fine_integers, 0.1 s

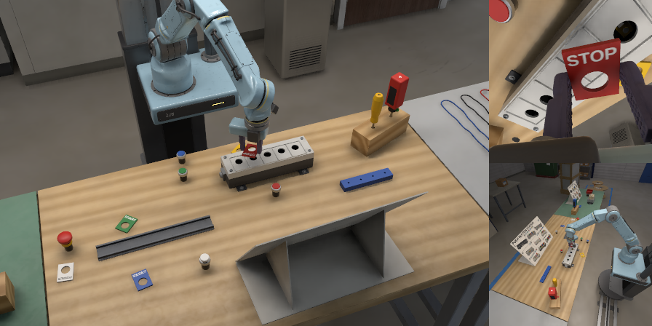R 625 126 121, 4 0 -100, -60 -80 -3, 39. Base. Camera 1671 -256 1170, -67 22 -70, 33 95 -2
62468,12579,12147,-29621,9985,-612,3892,0,0,0

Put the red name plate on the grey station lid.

61397,15899,12148,-31000,4703,-238,2918,-1,21,0
